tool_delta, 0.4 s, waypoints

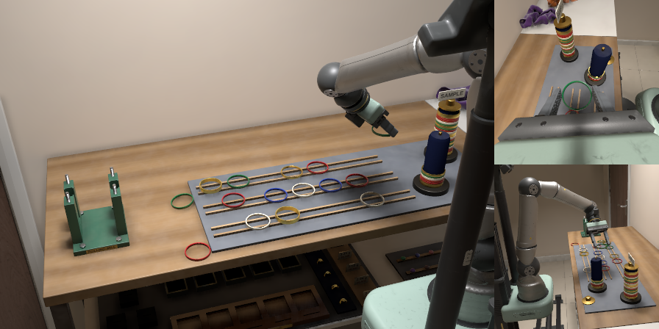R 324 672 1233, 63 71 32, 45 0 -89, 59. Camera 856, -1 53 85, 100 2 0

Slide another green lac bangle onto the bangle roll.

R588575574492500508494
